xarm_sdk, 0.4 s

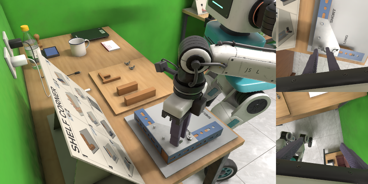R 350 -380 296, 0 0 -100, 0 -100 0, 128. L 420 488 98, 0 0 -100, -72 -70 0, 27. Base. Camera 570 831 548, -8 -77 -63, -99 11 0
right.set_servo_cartesian([349.5, -380.3, 296.2, -180.0, 0.0, 0.0])
right.set_gripper_position(850)
left.set_servo_cartesian([420.2, 488.2, 98.0, -180.0, 0.0, -45.8])
left.set_gripper_position(176)
base.move(0.0, 0.0, 0.0)

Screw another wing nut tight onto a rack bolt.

right.set_servo_cartesian([349.5, -380.2, 296.1, -180.0, 0.0, 0.0])
left.set_servo_cartesian([420.0, 488.0, 98.0, -180.0, 0.0, 9.5])
